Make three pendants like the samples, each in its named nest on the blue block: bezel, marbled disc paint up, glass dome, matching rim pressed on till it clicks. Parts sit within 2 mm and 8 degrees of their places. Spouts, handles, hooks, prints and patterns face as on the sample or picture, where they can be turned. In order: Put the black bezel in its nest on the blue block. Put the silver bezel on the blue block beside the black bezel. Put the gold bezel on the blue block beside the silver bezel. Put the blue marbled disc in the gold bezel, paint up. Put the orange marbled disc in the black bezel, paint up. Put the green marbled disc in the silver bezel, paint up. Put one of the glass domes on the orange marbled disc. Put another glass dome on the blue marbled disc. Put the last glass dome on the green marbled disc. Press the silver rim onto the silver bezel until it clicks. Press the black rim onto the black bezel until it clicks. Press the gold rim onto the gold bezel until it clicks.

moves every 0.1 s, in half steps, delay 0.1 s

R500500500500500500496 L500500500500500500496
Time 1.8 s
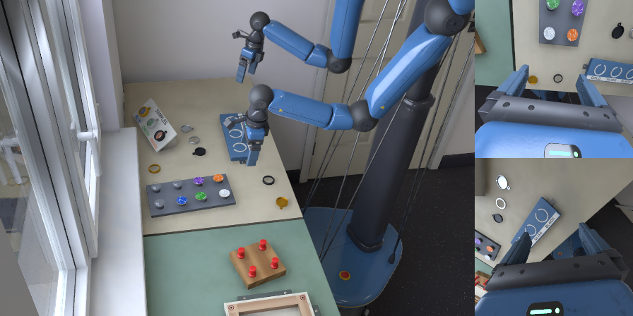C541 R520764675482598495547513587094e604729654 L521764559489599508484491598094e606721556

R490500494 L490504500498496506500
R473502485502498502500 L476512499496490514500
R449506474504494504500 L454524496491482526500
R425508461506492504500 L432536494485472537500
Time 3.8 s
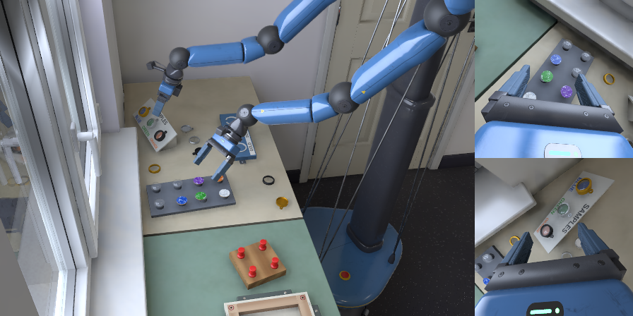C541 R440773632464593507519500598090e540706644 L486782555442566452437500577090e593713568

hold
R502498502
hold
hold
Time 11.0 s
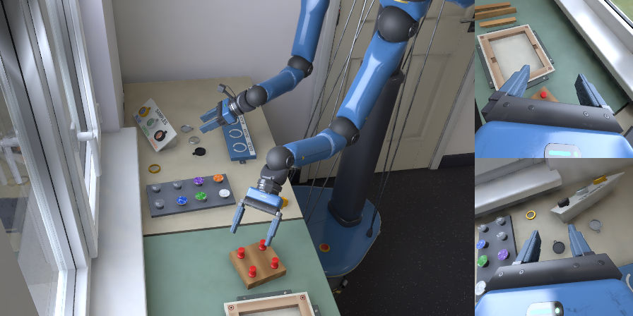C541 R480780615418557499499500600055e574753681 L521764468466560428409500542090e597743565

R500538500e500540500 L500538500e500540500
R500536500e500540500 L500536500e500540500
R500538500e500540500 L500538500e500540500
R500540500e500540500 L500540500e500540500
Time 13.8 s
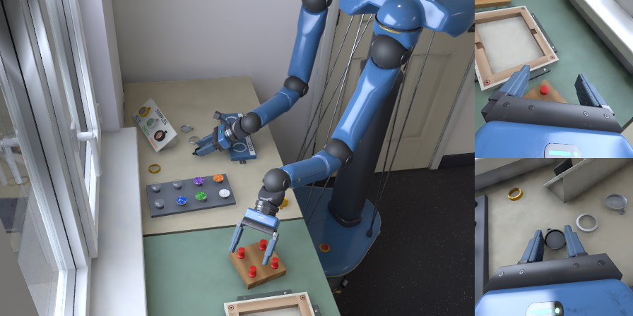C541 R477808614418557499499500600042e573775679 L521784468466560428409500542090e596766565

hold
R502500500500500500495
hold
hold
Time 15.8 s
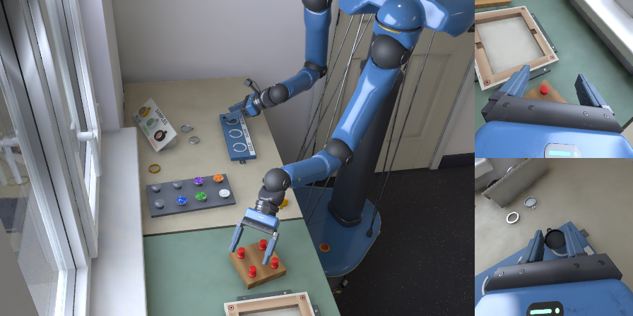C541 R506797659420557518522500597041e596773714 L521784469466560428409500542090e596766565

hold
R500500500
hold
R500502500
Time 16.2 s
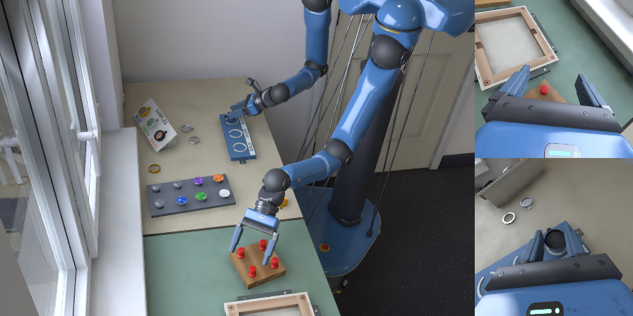C541 R507797660420557520524500597041e597772715 L521784468466560428409500542090e596766565

R500514500
R502524500
R502526500
R500522500500498500510
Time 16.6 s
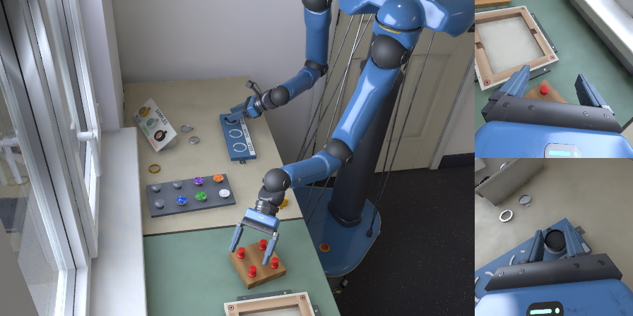C541 R507801660420557520524500597041e597772716 L521784469466560428409500542090e596766565

R500512500
hold
hold
R500500500
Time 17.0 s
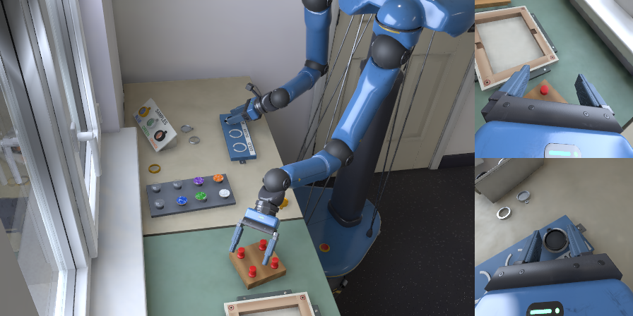C541 R507803660420557519523500597051e597772716 L521784469466560428409500542090e596766565

hold
hold
R500480500
R496460500500504500504
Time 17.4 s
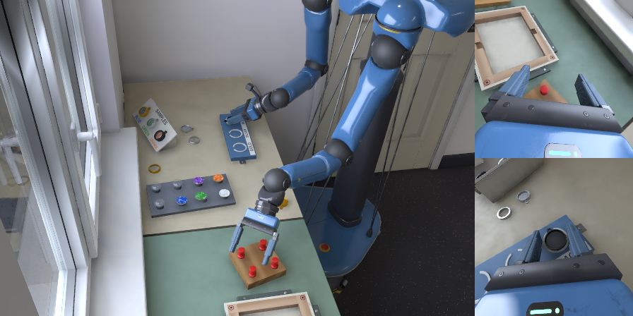C541 R507803660420557519523500597051e597772716 L521784469466560428409500542090e596766565

R478460495500514500500
R460468491500526502500
R448482486500534502500
R445496484500536500500
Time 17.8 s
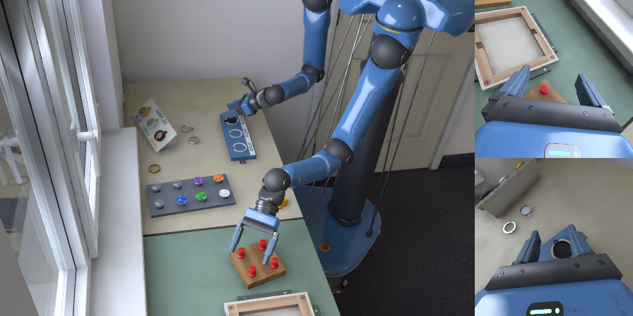C541 R501795659423557530536500593055e593775708 L521784469466560428409500542090e596766565

R444502486500536500500
R446502486500536500500
R446500486502536500500
R447502484502536500500
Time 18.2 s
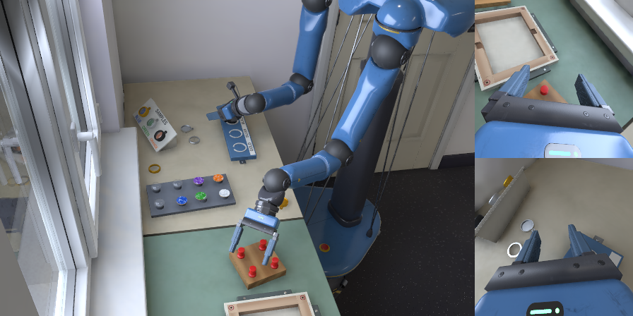C541 R488795655435557550561500579055e579776689 L521784469466560428409500542090e596766565

R447502484500538502500
R449502484500536502500
R449502482500536500500
R449502482500536500500
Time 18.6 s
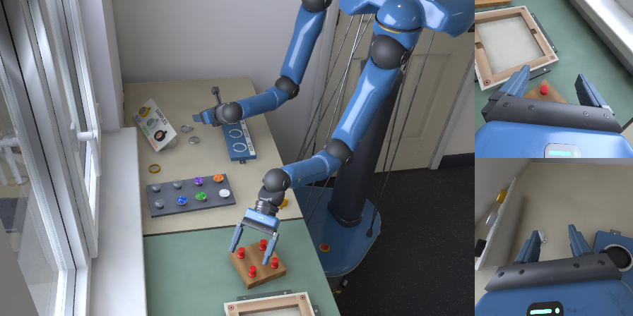C541 R476796652451555568581500559055e562772672 L521784468466560428409500542090e596766565

R449502482500536500500
R453504484500534500500
R468516489498522500500
R484526493498512500500
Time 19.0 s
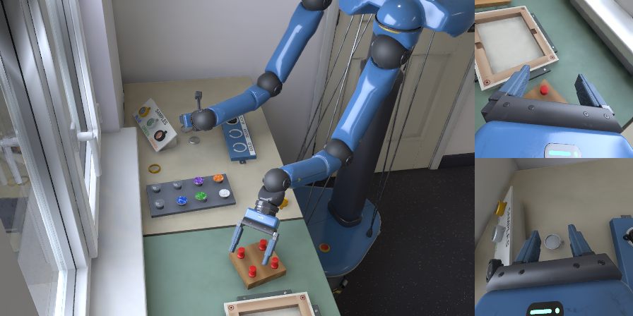C541 R465796648471555578594500535055e543760657 L520784468466560428409500542090e596766565

R494518498
hold
hold
hold
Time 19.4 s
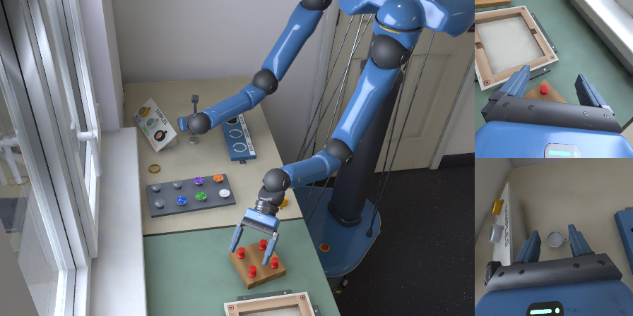C541 R464800648473555579595500532055e539756654 L521784469466560428409500542090e596766565

R496510506
R493520514
R491526516
R493528514
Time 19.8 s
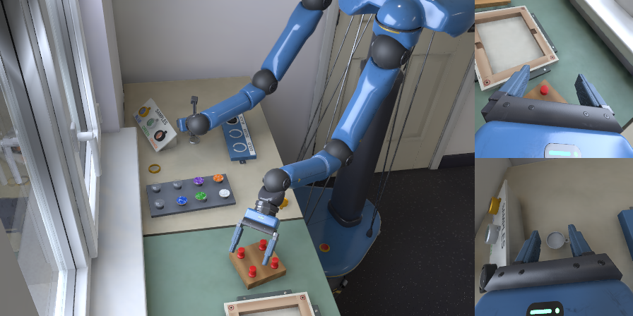C541 R463803649473555579595500532055e539756655 L521784468466560428409500542090e596766565

R496524506
R500520502
hold
R500502500
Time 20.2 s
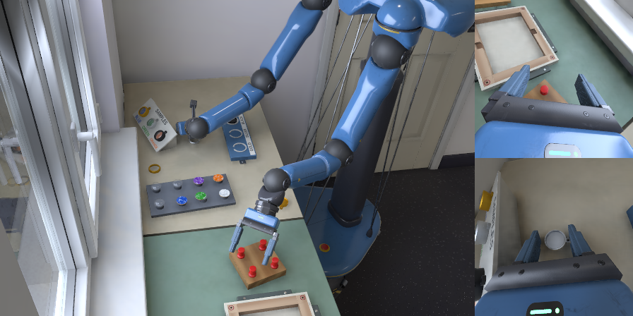C541 R462808651473555579595500532055e537755654 L521784468466560428409500542090e596766565

R500500500500500500483
hold
hold
hold
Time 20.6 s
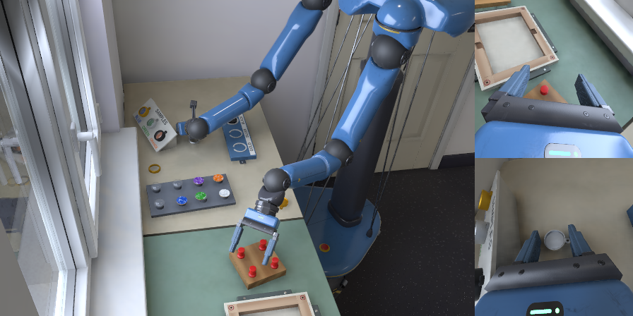C541 R462808651473555579595500532055e537755654 L521784469466560428409500542090e596766565

hold
hold
hold
hold
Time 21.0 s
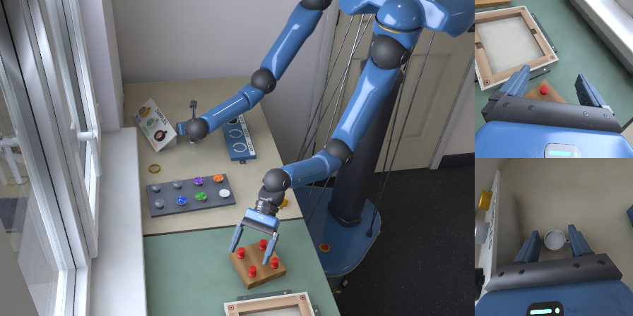C541 R462808651473555579595500532051e537755654 L521784468466560428409500542090e596766565

hold
hold
hold
R500500500500500500496
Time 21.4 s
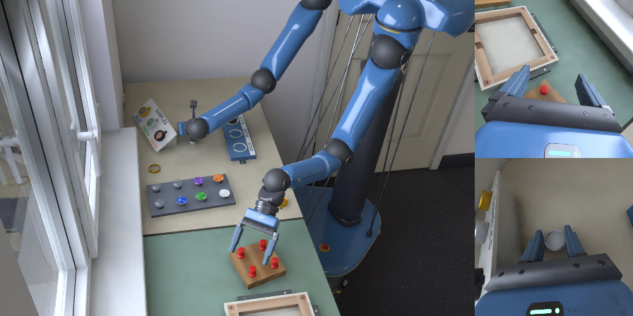C541 R462808651473555579595500532041e537755654 L521784468466560428409500542090e596766565

hold
hold
R500480500
R502458500496502500500
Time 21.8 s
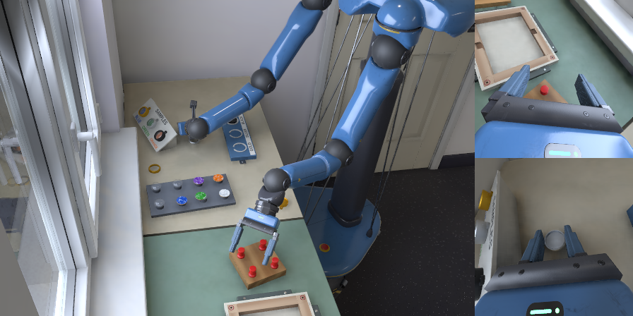C541 R462807651473555579595500532041e537755654 L521784468466560428409500542090e596766565

R510446498484510501500
R520448497468518505500
R526470495456526510500
R526494493449532518500
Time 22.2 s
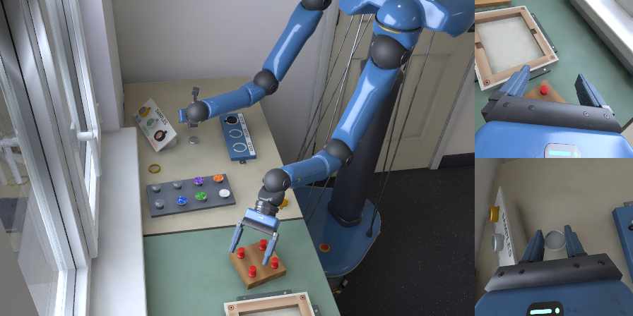C541 R465797650478568570597508522041e540758658 L521784468466560428409500542090e596766565

R526504491449534526500
R526504491453538530500
R524502491455544534500
R526502493457550534500
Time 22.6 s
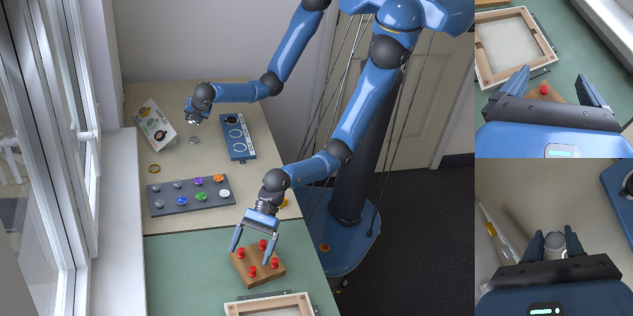C541 R471797648478586546594531487041e546765666 L520784469466560428409500542090e596766565

R530502493457558526500
R534502491453564516500
R534502489450564506500
R534502489446560500500
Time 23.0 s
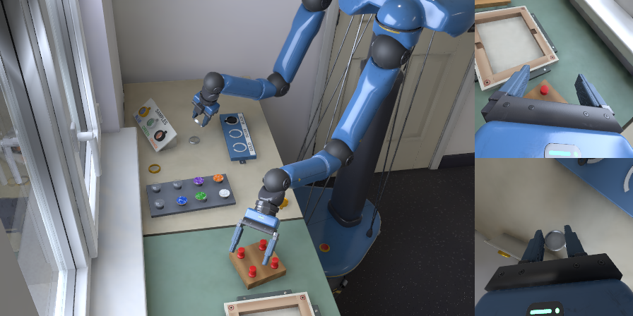C541 R478798646478595524571532437041e553769673 L521784468466560428409500542090e596766565

R534500487446558500500
R534498487448558502500
R536498489454558494500
R540498491459558482500
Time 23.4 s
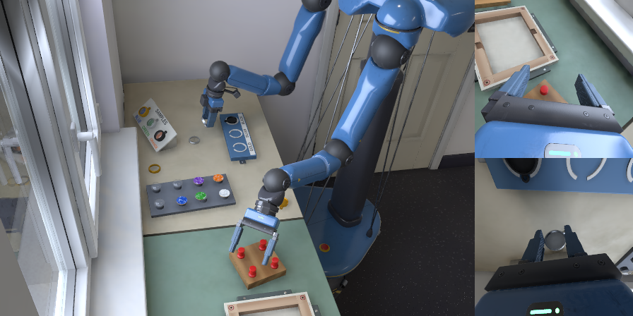C541 R486798643482598493534500406041e560773680 L520784469466560428409500542090e596766565

R540498489461558471500
R538496489459558464500
R536496489459560462500
R536494489459562464500
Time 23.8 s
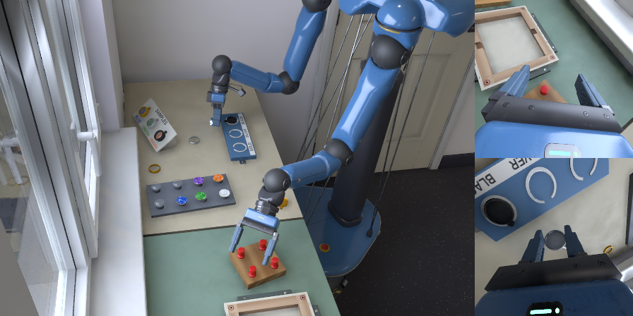C541 R495797641495595468486468406041e565775685 L520784468466560428409500542090e596766565

R536494491467562461500
R536496493478560455500
R534496495486552449500
R532496495488544444500
